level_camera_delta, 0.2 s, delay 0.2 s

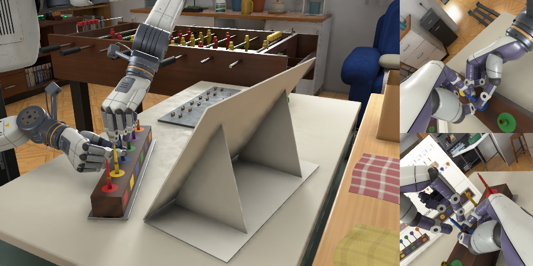R -178 375 766, 94 28 19, 19 0 -98, 0, tips 16 39 124, 17 55 125, 7 45 62, -10 43 56, -22 41 51. L -175 342 767, 0 100 0, 53 0 85, 4, tips 15 -33 125, 16 -61 126, 6 -43 74, -10 -40 66, -21 -39 60. Base. Camera 448, 0 40 92, 100 0 0

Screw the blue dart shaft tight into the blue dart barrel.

R498500500500500500500t501510496i501490496m500500500r500499500l501500500 L499500500500454500501t500501500i500500500m500500500r500500500l500500500
